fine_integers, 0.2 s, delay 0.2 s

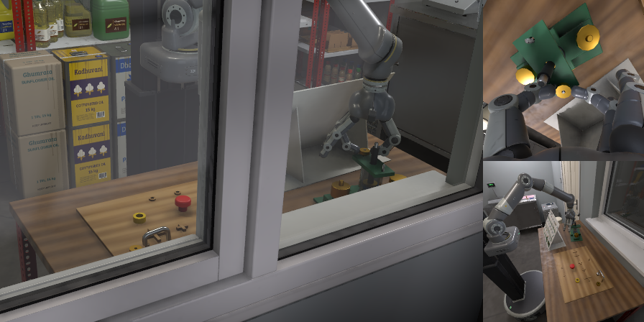R 690 186 952, 0 0 -100, -71 -70 0, 25, tips 0 -25 157, 30 102 173, 0 23 160, -30 102 173. Base. Camera 1800 -945 1641, -75 51 -43, 54 84 6
69049,18608,95189,-28963,12146,14,2525,0,-2546,15749,3034,10197,17290,0,2309,16021,-3034,10219,17334,0,0,0

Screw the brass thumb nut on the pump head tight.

69070,18581,95257,-31384,-1599,-12,2953,0,-2807,15758,3034,10721,16976,0,2443,15932,-3034,10832,17026,1,0,1
